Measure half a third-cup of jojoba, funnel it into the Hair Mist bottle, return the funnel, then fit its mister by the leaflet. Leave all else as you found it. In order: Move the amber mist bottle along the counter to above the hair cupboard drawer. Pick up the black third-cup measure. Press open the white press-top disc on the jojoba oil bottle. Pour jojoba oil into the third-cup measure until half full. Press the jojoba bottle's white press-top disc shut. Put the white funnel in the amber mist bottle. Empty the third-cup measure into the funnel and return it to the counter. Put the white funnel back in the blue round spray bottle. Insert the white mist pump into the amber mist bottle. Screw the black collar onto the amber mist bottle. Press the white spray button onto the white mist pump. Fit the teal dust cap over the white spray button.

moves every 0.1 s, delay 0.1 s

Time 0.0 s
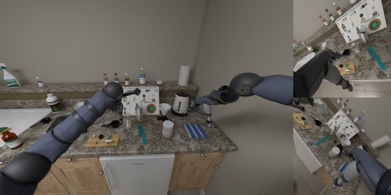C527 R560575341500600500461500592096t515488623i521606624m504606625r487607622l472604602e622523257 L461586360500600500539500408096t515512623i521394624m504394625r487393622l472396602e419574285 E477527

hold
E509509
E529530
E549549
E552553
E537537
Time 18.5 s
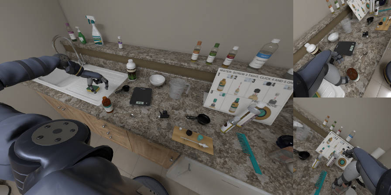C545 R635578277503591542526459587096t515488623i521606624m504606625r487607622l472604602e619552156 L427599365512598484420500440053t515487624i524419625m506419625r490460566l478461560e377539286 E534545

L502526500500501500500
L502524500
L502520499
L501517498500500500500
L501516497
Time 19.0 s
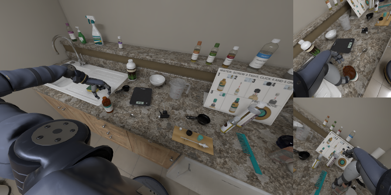C545 R635578277503591542526459587096t515488623i521606624m504606625r487607622l472604602e619552156 L428612364512598483419500441053t515487624i524419625m506419625r490460566l478461560e378541289 E534545

L501515498
L501509499
hold
hold
Lt500496500i500504500m500504500
Lt500495500i500505500m500505500
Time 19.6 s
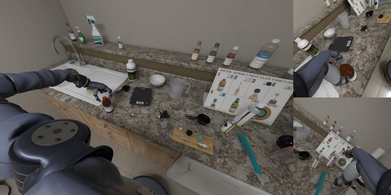C545 R635578277503591542526459587096t515488623i521606624m504606625r487607622l472604602e619552156 L428617364512598483419500441053t515487624i524419625m506419625r490460566l478461560e378542290 E534545

Lt500495500i500505500m500505500
Lt500496500i500505500m500505500
Lt500496500i500505500m500505500
Lt500496500i500505500m500505500
Lt500496500i500505500m500505500
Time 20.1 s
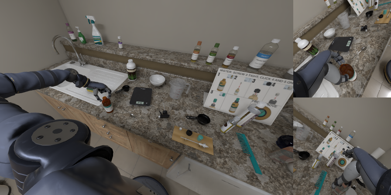C545 R635578277503591542526459587096t515488623i521606624m504606625r487607622l472604602e619552156 L428617364512598483419500441039t515481625i524427625m506427625r490460566l478461560e378542290 E534545

Lt500496500i500505500m500505500
Lt500495500i500505500m500505500
Lt500495500i500505500m500505500
Lt500495500i500505500m500505500
Lt500495500i500505500m500505500
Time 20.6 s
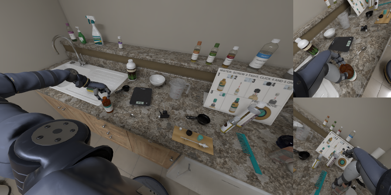C545 R635578277503591542526459587096t515488623i521606624m504606625r487607622l472604602e619552156 L428617364512598483419500441024t515474625i524435625m506435625r490460566l478461560e378542290 E534545

Lt499500500i500503500m500501500
Lt500489497i499504499m500504498r500500499l501500499
Lt502479494i498508497m500509496r500500497l501500497
Lt503473490i498511495m500512494
Li498511496m499513494r500500497l501500497
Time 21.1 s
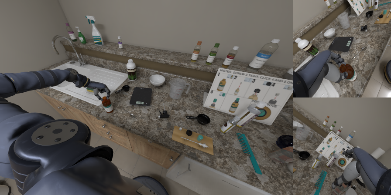C545 R635578277503591542526459587096t515488623i521606624m504606625r487607622l472604602e619552156 L428617364512598483419500441021t515473625i524437626m506436626r490460565l479461559e378542290 E534545

L500494500t503473491i498512496m499514494r500500497l501500497
L501486499t503474491i498513496r500500497
L503478499t503475491i498514495r500500497l500500498
L507475498r500499497l500500498
L522482495
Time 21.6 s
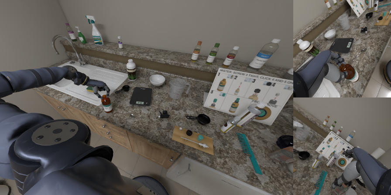C545 R635578277503591542526459587096t515488623i521606624m504606625r487607622l472604602e619552156 L429612363512598483419500441018t515471624i524437625m506437625r490460560l479461554e378541288 E534545

L539493492r500499498l500499498
L548499490
L551500489
L552499488r499499499l500499499
L551499488
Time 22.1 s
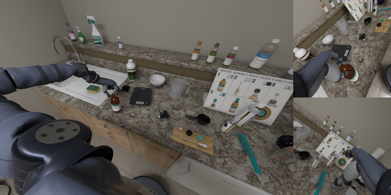C545 R635578277503591542526459587096t515488623i521606624m504606625r487607622l472604602e619552156 L449608359512598483419500441018t515471624i524437625m506437625r491459557l479460552e379540292 E534545

L551499488
L551499488r500498499l500499499
L551499489
L551499489
L549499489
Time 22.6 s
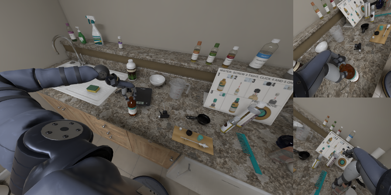C545 R635578277503591542526459587096t515488623i521606624m504606625r487607622l472604602e619552156 L478607353512598483419500441018t515471624i524437625m506437625r490457556l478458551e385548306 E534545

L545499490
L536499492
L526499493
L514499496
hold
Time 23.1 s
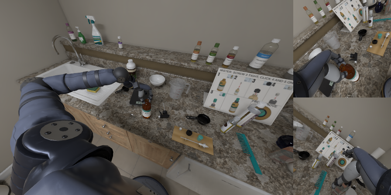C545 R635578277503591542526459587096t515488623i521606624m504606625r487607622l472604602e619552156 L500607348512598483419500441018t515471624i524437625m506437625r490457556l478458550e396562320 E534545

L500500500
hold
hold
hold
L500508499504500499500
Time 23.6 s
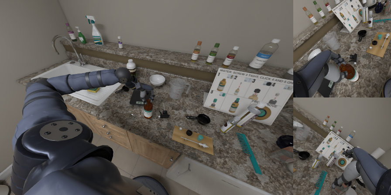C545 R635578277503591542526459587096t515488623i521606624m504606625r487607622l472604602e619552156 L501607347512598483419500441018t515471624i524437625m506437625r490457556l478458550e398563321 E534545

L499517498509500498500
L498519498509500498500
L499515498506500499500
L500512499503500500500
L500511500t503481494i498511496m500510496
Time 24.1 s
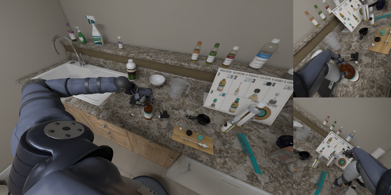C545 R635578277503591542526459587096t515488623i521606624m504606625r487607622l472604602e619552156 L501614348514599494419508442018t515471624i524437625m506437625r490457556l478458550e396563319 E534545

Lt501494499i499504499m500503499
Lt500501500i500499500m500499500
Lt499502500i500498500m500498500
L499502500t499503500i500497500m500497500
Lt500504500i500496500m500496500
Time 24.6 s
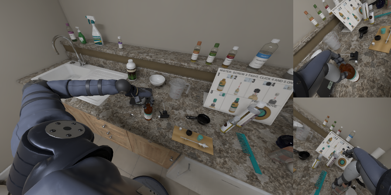C545 R635578277503591542526459587096t515488623i521606624m504606625r487607622l472604602e619552157 L501617348514599495419509442022t515473624i524435626m506436625r490457556l478458550e396564319 E534545

Lt500511500i500488500m500487500r500502504l500501503
Lt500513500i500486500m500485500r500501504
Lr500502507l501502506
Lr500500504l501501503
Li499499500r500500503
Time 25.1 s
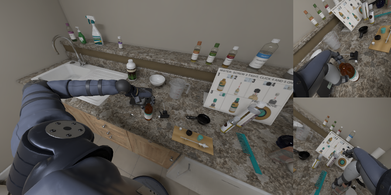C545 R635578277503591542526459587096t515488623i521606624m504606625r487607622l472604602e619552156 L501618347514599495419509442048t515485624i524421626m506421625r490458559l478459553e396564319 E534545

Lr500500502l500500502
L500498500r500500502
L500490501498499500500r500500502
L500481501496499501500l500500502
L501476501494500501500r500501501
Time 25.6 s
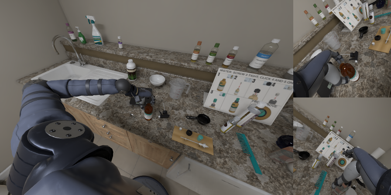C545 R635578277503591542526459587096t515488623i521606624m504606625r487607622l472604602e619552156 L501616347514599494420508441054t515488624i523419626m506419625r490459565l478461558e396564319 E534545

L502474501493501501500r500501501l501500501
L501477501494501501500
L500481500496500501500
L500489500
L500495500499500500500
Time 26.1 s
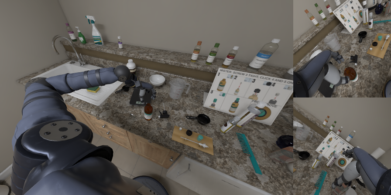C545 R635578277503591542526459587096t515488623i521606624m504606625r487607622l472604602e619552156 L501603347512598484419500441054t515488624i523419626m506419625r490460566l479461559e398563321 E534545

hold
hold
hold
L493504511499496499500t500508500i500492500m500492500
L484509523499492498500t500516500i500484500m500484500
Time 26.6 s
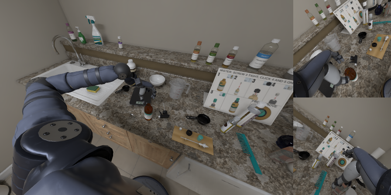C545 R635578277503591542526459587096t515488623i521606624m504606625r487607622l472604602e619552156 L501602348513598483420500440054t515488624i523418626m506418625r490460566l479461559e398563321 E534545

L477512533498489497500
L473513539498487495500
L471515543498486495500
L470515544498485496500
L470515543498485496500
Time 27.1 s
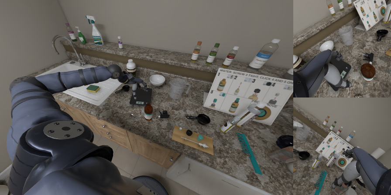C545 R635578277503591542526459587096t515488623i521606624m504606625r487607622l472604602e619552156 L488610368524596483436502423086t515504624i523403626m506403625r490460566l479461559e393559316 E534545

L470516543498485495500
L471516543498485495500
L471515543498485496500
L470515543498485496500
L470515544498485496500
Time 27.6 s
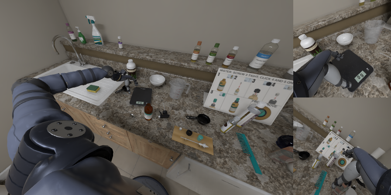C545 R635578277503591542526459587096t515488623i521606624m504606625r487607622l472604602e619552156 L472618393536592487460503408086t515504624i523403626m506403625r490460566l479461559e393560316 E534545

L471515543498485496500e510511509
L472516542498485496500e513510512
L472514541499485496500e515514513
L474513538499486496500
L479512530499489497500
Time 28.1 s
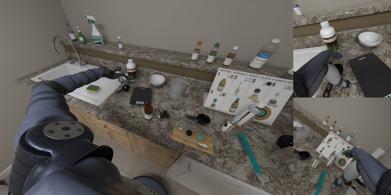C545 R635578277503591542526459587096t515488623i521606624m504606625r487607622l472604602e619552156 L456626416547588495488501401086t515504624i523403626m506403625r490460566l479461559e399567322 E534545

L486508522499492498500
L493503512
L498501504
L500500501501499500500
hold
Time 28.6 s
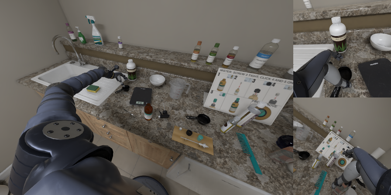C545 R635578277503591542526459587096t515488623i521606624m504606625r487607622l472604602e619552156 L451629425550587498497500400086t515504624i523403626m506403625r490460566l479461559e405572326 E534545

hold
hold
L500509500500501500500
L499518500
L500521500500502500500
